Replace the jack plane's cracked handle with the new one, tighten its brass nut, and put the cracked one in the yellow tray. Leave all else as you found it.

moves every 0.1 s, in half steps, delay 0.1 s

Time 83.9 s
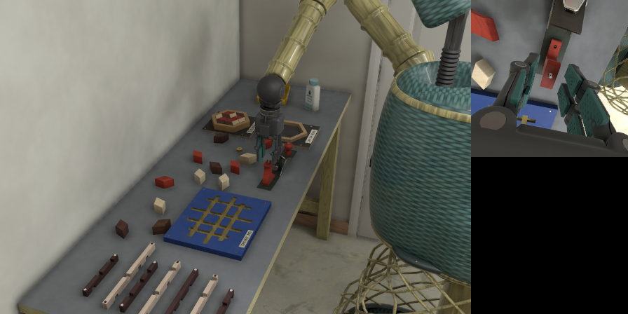C530 R524711615500600500592500461038e590593698

R470482567500468500500e533528543
R468498572502464499500e526538543
R468500572502464499500
R469500569500464500500
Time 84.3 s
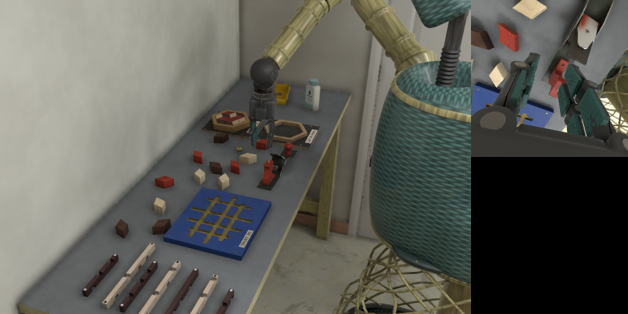C530 R518707629500600500599500484038e597600707

R470500571500464500500
R468502572503464501500e518534531
R467500571503464501500
R467500571501464502500
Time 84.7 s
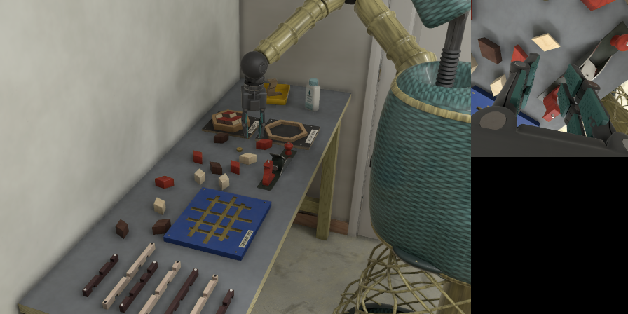C530 R511707645500600500599500512038e601608714

R470502571501464502500
R470508571500464500500e508532521
R471524564502466499500e501538521
R477556551503472501500e491542517
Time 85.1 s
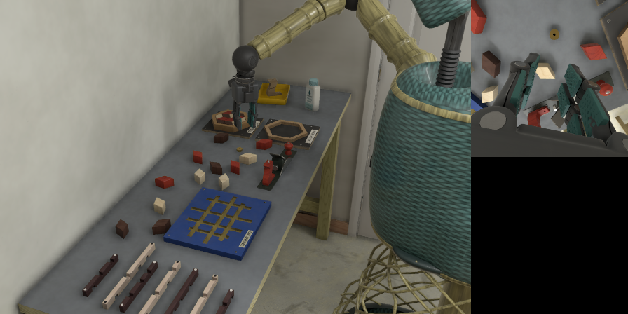C530 R505708659500600499593500536038e603613718

R484572535501482502500e487540513
R491564517501492502500e485530506
R498546504e488520503
R501524497
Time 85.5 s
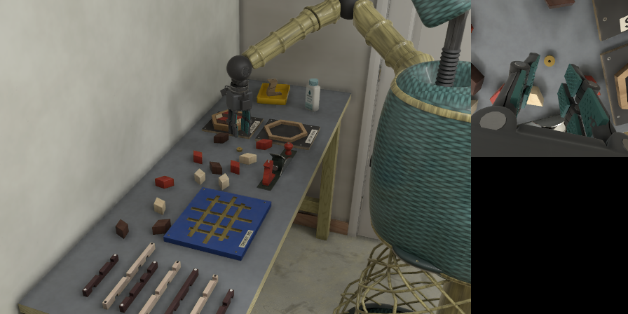C530 R501721668500600499587500549038e601621721

R501510497
hold
hold
hold
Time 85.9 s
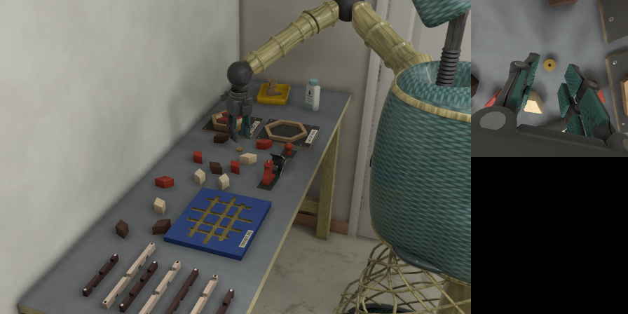C530 R501725668500600500587500549038e600622721

hold
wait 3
R502516499500498500500
R502536499
R500548500
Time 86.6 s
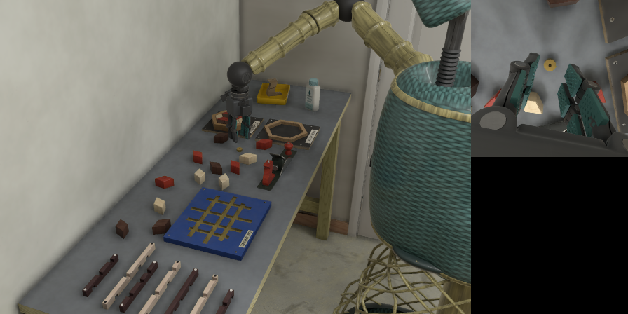C530 R502726667500600500587500549038e600623721

R500548500e484524500
R499538498e490522503
R500526500e491516501
R502512499
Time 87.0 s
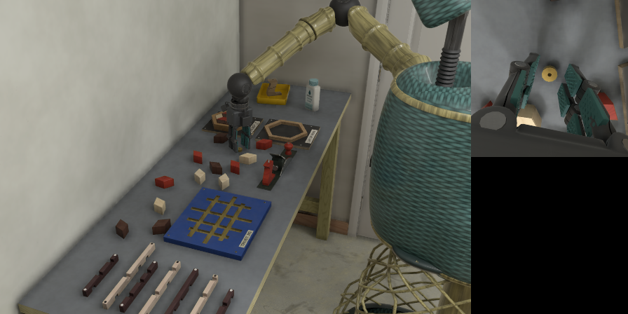C530 R502736667500600500587500550038e597627722

hold
hold
R499500498500500500462
hold
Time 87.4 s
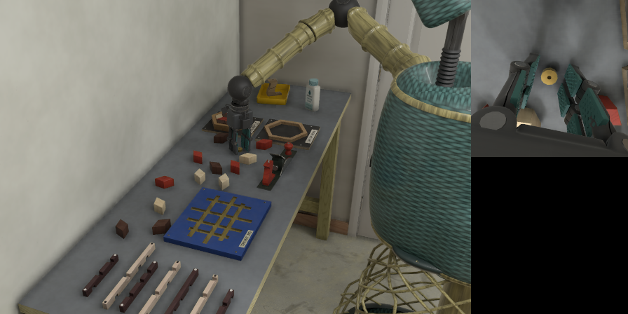C530 R502738667500600500587500550038e596628722

R500500500
hold
hold
hold
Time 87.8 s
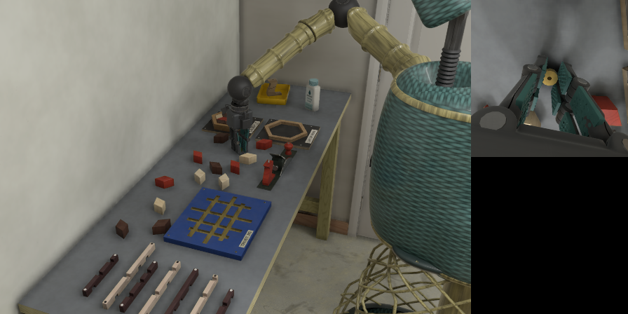C530 R502738667500600500587500550018e596628722

R499478498
R499452498
R502426499e520470498
R502410496e525468499
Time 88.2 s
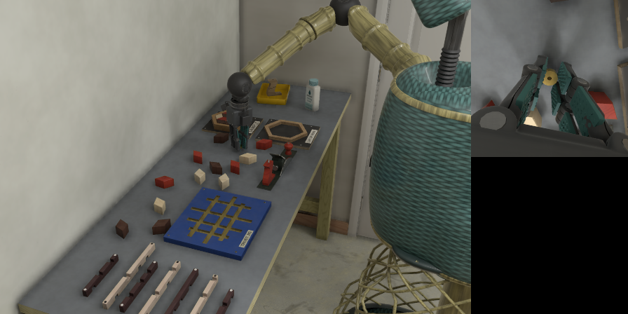C530 R501733667500600500587500550018e598625721

R504404484500492500500e522462494
R507410468500484500500e514460489
R510434450501476497500e502468487
R515462435501468497500e486480485
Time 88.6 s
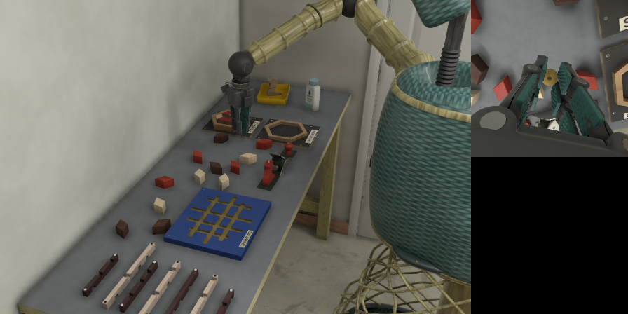C530 R502713664499600500584501555018e603617720

R515486431500464500500e482488485
R516498430500464500500e477494485
R515502428500464500500e473498486
R515502428499466498500e470498485
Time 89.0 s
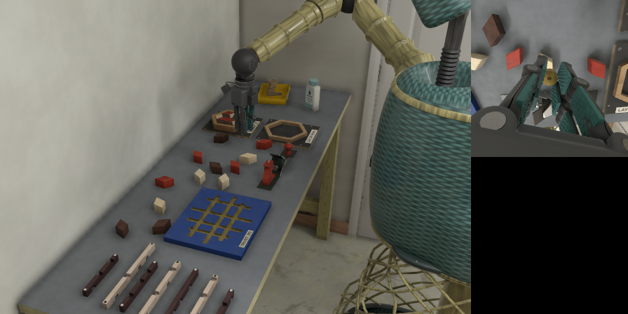C530 R506708650500600500567500574018e599614717

R515502428499466498500e468498482
R516504430500464500500e470498481
R516504430498464501500e470498481
R516502430498466501500e467498480
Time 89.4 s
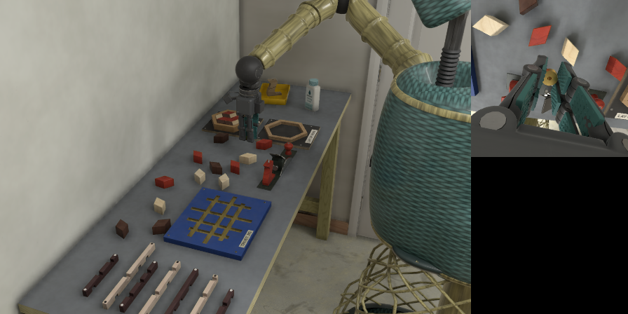C530 R509709634500600501544499590018e592613713

R515502431500466500500e462500476
R515502435499468498500
R512500449499474498500
R509500464500482500500
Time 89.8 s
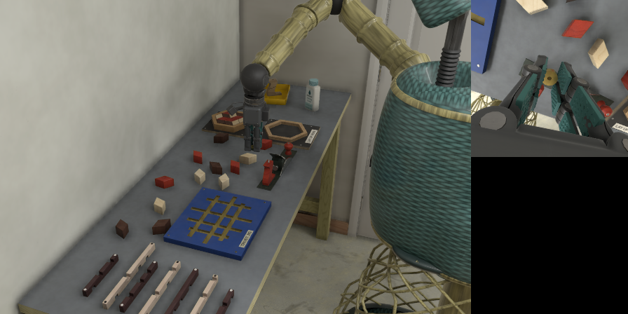C530 R513709618500600500517500598018e583612707

R506500478500490500500
R501500490
R501500497498498501500
hold
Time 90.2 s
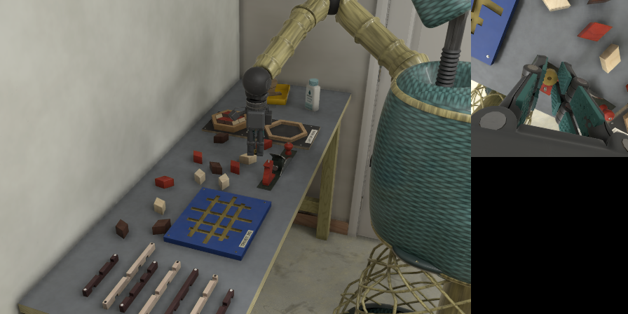C530 R514709613500600500511500599018e582612705

R500500500500500500500
hold
hold
hold
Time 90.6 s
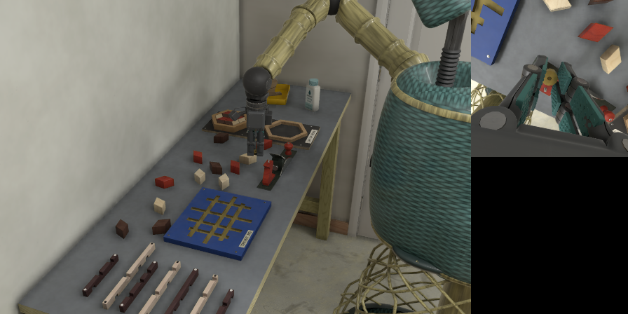C530 R514710613500600500510500599018e581612705

R517504501
R535508500
R546510498e518504515
R546514498
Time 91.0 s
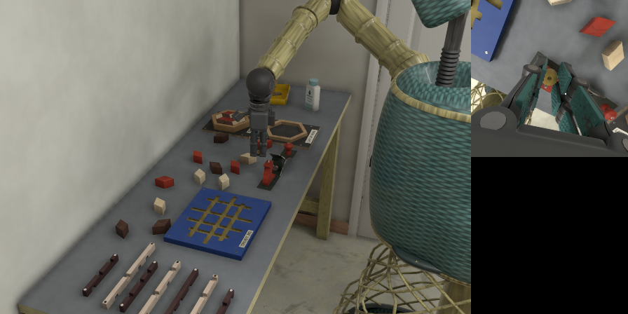C530 R518711614500600500510500599018e583612706

R532518499
R516516500
R504514500
R500512500
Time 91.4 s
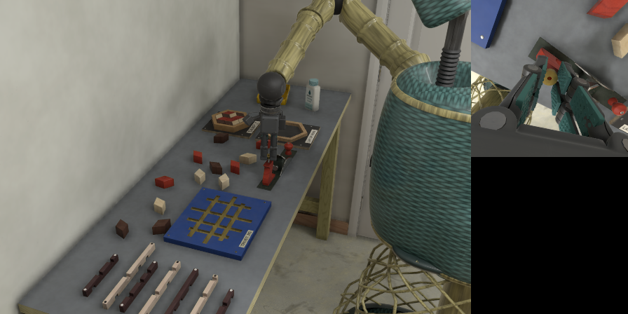C530 R525714614500600500510500599018e585613708

R500510500
R500510500
hold
hold
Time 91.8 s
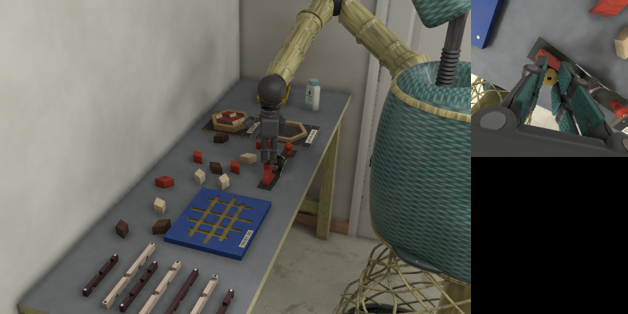C530 R525716614500600500510500599018e585614708

R500504500500532500500e498496497
R500502500500564500500
R500502500500584500500e499478487
R500502500500598500500
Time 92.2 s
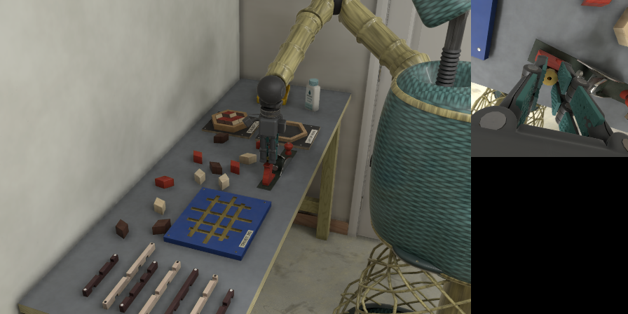C530 R525716614500600500533500594018e585612707

R500502500500604500500e501470483
R500502500500604500500
R502502499498602501500e504466479
R502502499498604501500
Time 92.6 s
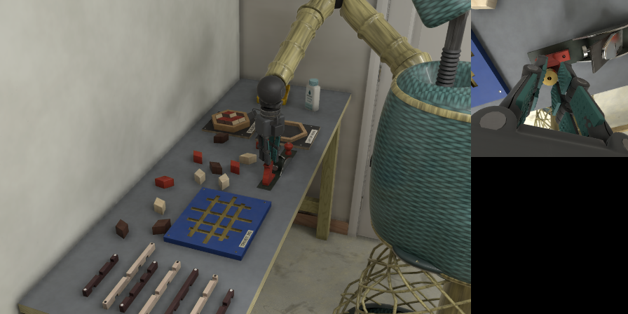C530 R525716614500600500593500536018e585603702

R502502499498604501500e504464475
R502502499500602500500
R502502499500602500500e502462471
R502502499500604500500
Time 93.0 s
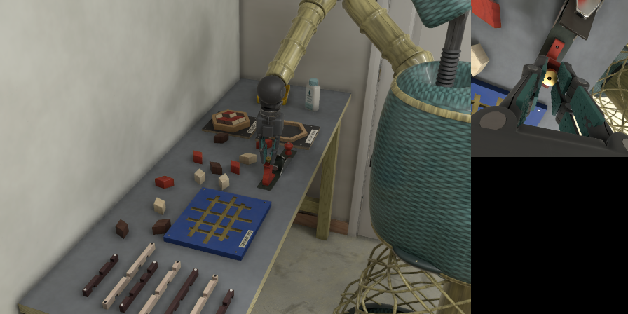C530 R525716614500600500595500469018e585596697

R502502499498604501500e504458463
R502502499500604500500
R502502499499602498500e501454455
R502502499500602500500e502454452
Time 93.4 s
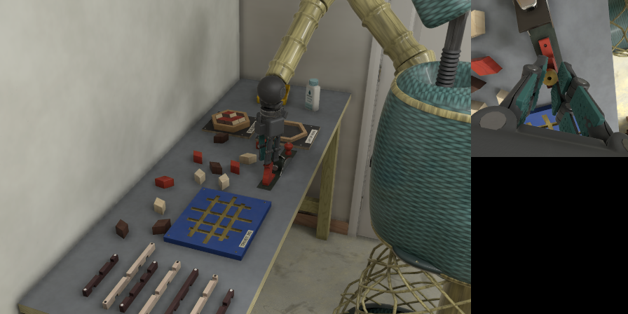C530 R525716614500600500545500410018e586587689

R503502498500604500500
R503502498498604501500e502448436
R503502498498604501500
R503502498499602498500e500452426
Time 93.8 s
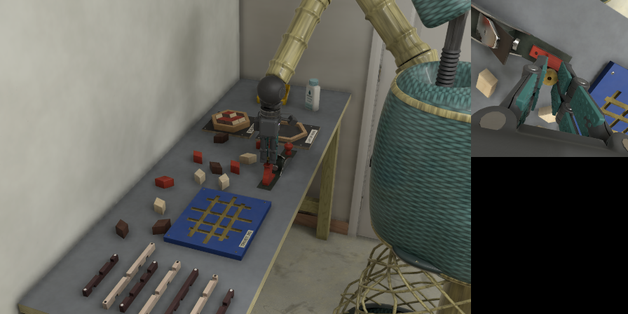C530 R525716614500600500468500405018e586576677

R502502496499602498500e501456423
R502502496500604500500
R502502496500604500500e499458412
R502502496500602500500
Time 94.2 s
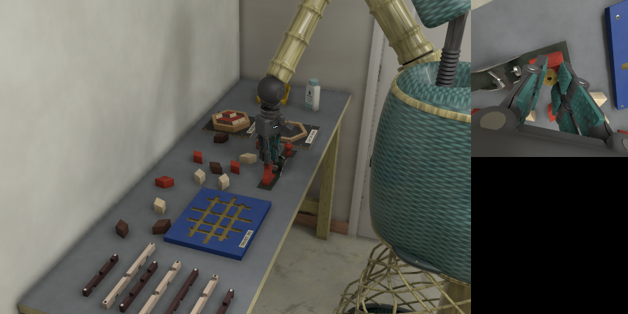C530 R525716614500600500410500456018e587565659

R502502496497602499500
R502502496499604498500e496472411
R502502496500604500500
R502502496500600500500e497482416
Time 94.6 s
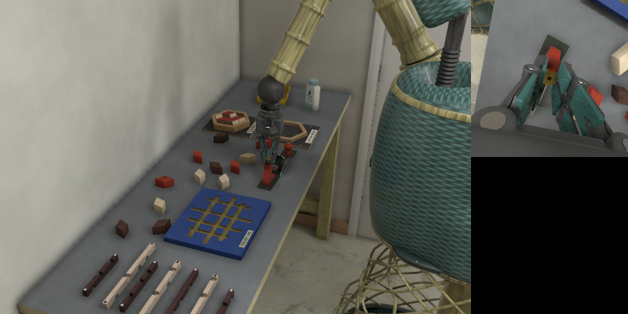C530 R525716614500600500405500533018e587558640

R502502496499590498500e497488416
R502502496499574498500
R502502496500542500500
hold
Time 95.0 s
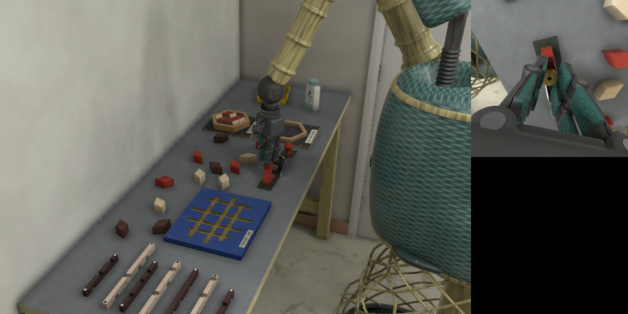C530 R525716614500600500450500587018e587555621

hold
R500500500500500500500
hold
hold
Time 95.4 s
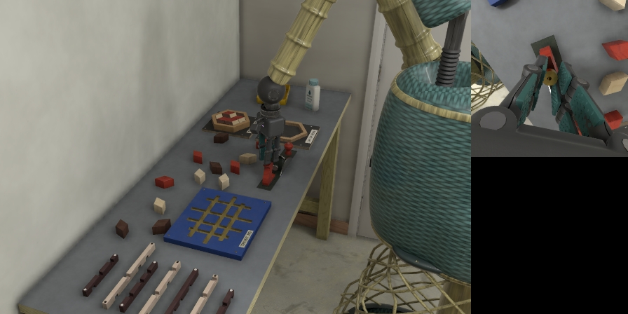C530 R525716614500600500453500588018e587555621

hold
R501500497502466499520
R502502496502432499500e498506548
R502502496500410500500
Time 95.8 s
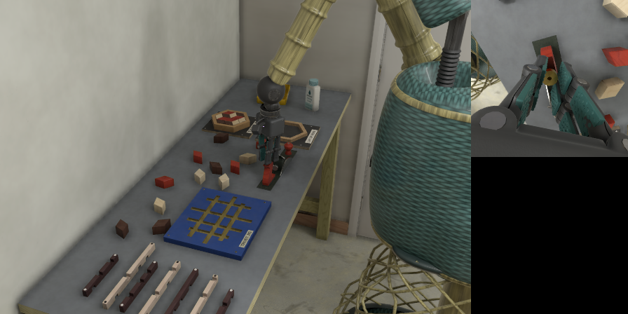C530 R525716614500600500438500578023e586555622

R499500498500398500500e502516585
R500498500500394500500
R500498500500392500500
R500500500500392500500e499530596
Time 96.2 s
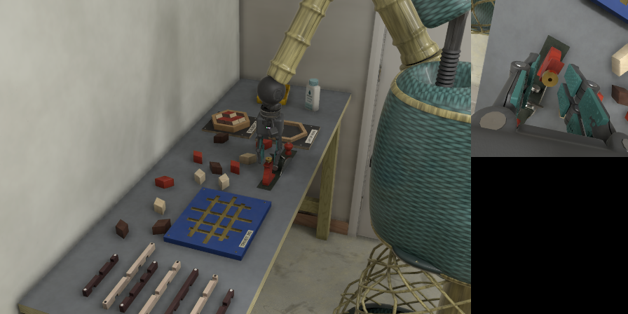C530 R525716614500600500401500513038e587558640

R500500500500392500500
R498500501500394500500e499542596
R500500500500394500500
R500500500500392500500e499552589
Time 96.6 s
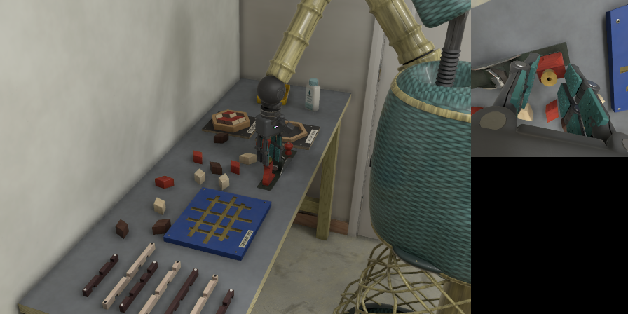C530 R525716614500600500423500436038e587566660

R500500500500392500500e499556584
R500500500500394500500e498556578
R500500500501394502500e497554569
R500500500501392502500
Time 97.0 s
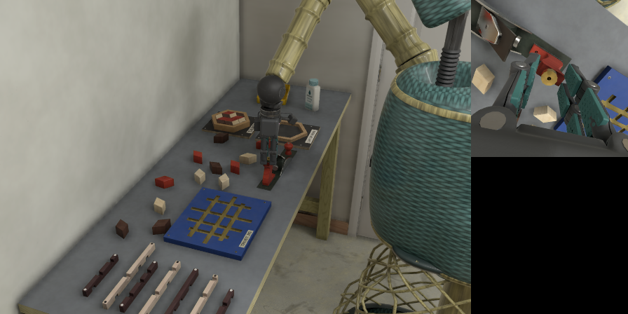C530 R525716614500600500495500400038e587578679

R500500500502392499500e498554555
R500500500502392499500
R500500500500392500500e497550546
R501500497500392500500e496550544
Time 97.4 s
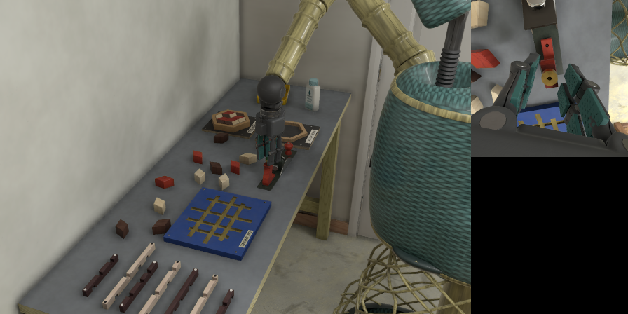C530 R525716614500600500571500429038e586589691

R501502497500392500500
R500502500500394500500e498542532
R500500500500396500500e497542530
R500500500502398499500e497540527
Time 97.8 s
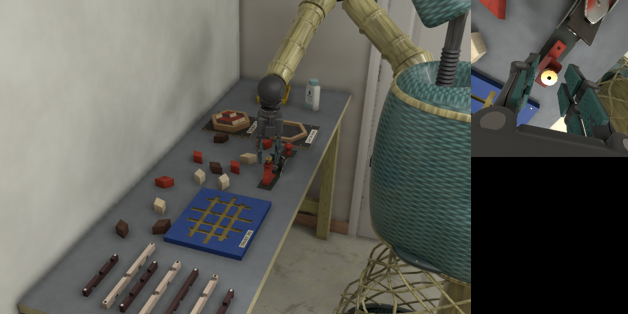C530 R525716614500600500600500503038e586599700

R500500500501398502500
R499500498500398500500e499534522
R500500500500398500500e497536523
R500500500500396500500e498534520
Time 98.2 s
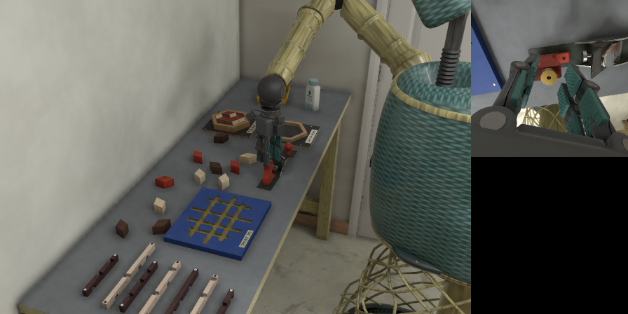C530 R525716614500600500569500573038e585607705

R502500499500396500500e499532517
R499500498501398502500e498532515
R500500500501398502500
R500500500502404499500e497526511
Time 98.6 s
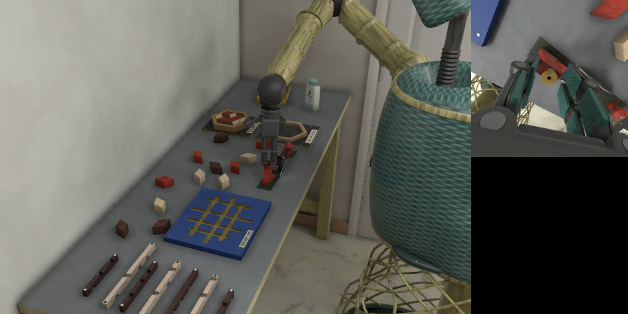C530 R525716614500600500487500599038e585616710

R500500500502414499500
R499500498500456500471
R501500497500520500500e500498500
R502500499500568500500
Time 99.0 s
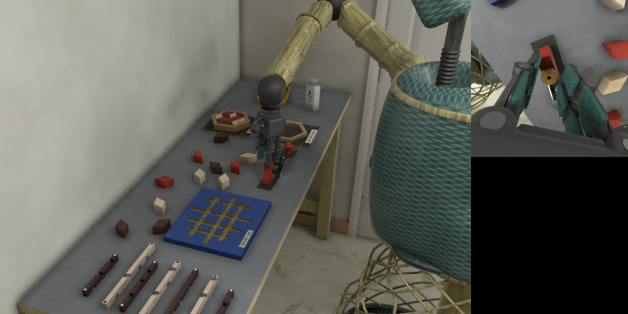C530 R525716614500600500454500589024e584618711

R500500500500592500500e501476490
R500500500500602500500
R500500500500604500500e502472487
R500500500500604500500
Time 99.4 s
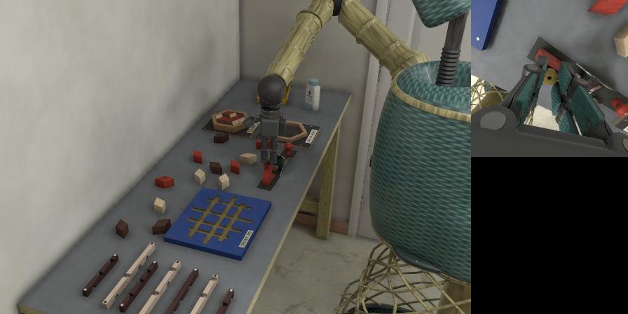C530 R525716614500600500522500598018e584614708

R500500500498604501500e504468484
R500500500498602501500
R500500500500602500500e503466482
R500500500500604500500
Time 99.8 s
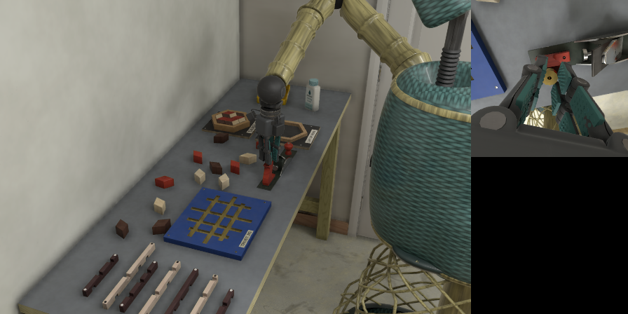C530 R525716614500600500589500545018e585605703

R500500500498604501500e505462476
R500500500500604500500e503464477
R500500500500602500500
R500500500500602500500e503460470
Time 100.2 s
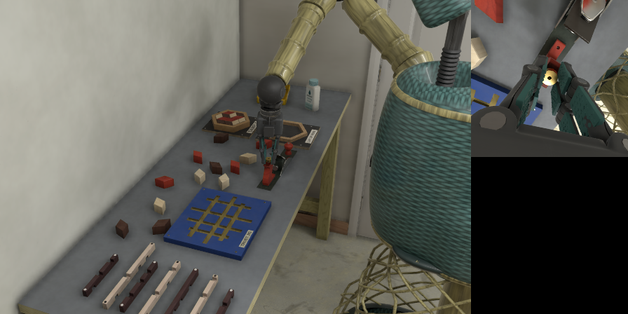C530 R525716614500600500597500477018e585599699

R500500500500606500500
R500500500498608501500e504454460
R500500500500608500500
R500500500500608500500e501450451
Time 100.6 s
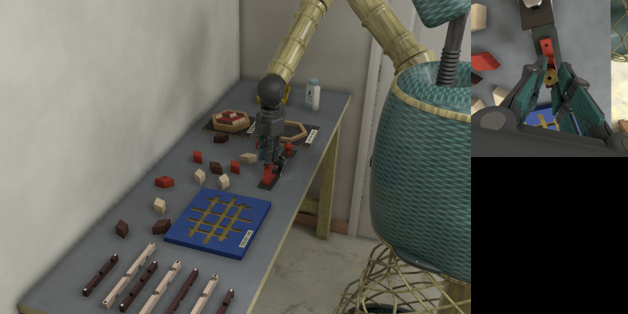C530 R525716614500600500551500414018e586589691

R500500500500608500500
R500500500500608500500e504450440
R501500497500608500500
R501500497500608500500e503448426
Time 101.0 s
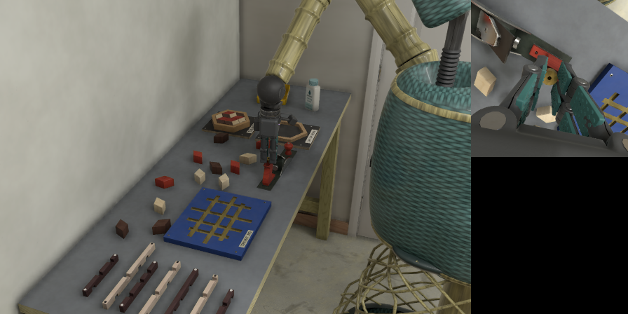C530 R525716614500600500461500408018e587575675

R501500497500608500500
R501500497500608500500e501450416
R501500497500608500500
R501500497498608501500e500458409
